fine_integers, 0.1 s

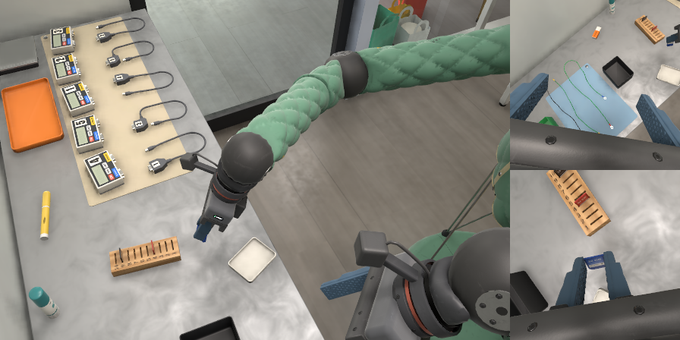R 735 443 97, 37 26 -89, 24 -95 -18, 23. L 471 656 372, 66 17 -73, -9 -95 -30, 110. Camera 473 851 892, 21 -57 -79, -94 -35 0
73493,44261,9652,-28355,-2967,-5920,2302,47107,65553,37222,-26938,2814,-9959,11000

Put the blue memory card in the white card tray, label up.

71851,43853,9461,-29057,-1664,-4039,25,47099,65571,37215,-26925,2818,-9972,11000
